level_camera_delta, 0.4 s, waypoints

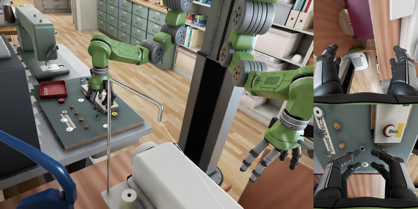R -175 537 829, 0 100 0, 80 1 61, 25, tips 18 -21 147, 18 20 146, -18 21 146, -18 -21 146. L 366 444 457, 0 100 0, -93 0 -38, 126, tips 18 74 147, 18 -74 147, -18 -74 147, -18 74 147. Base. Camera 625, 6 52 85, 99 -12 0

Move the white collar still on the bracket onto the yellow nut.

R517478559500500500499t500500500i500500500m500500500r500500500 L500500500500500500500 B500500500
